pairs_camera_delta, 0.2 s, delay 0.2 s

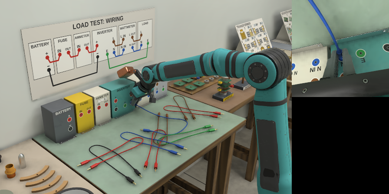R -57 29 1601, -40 60 69, -69 29 -66, 11. Camera 742, 0 -91 -42

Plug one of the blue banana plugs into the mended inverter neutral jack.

position x=-5 y=-2 z=+4 rotation rx=+0.6 ry=-0.4 rz=+0.7 grip=-10
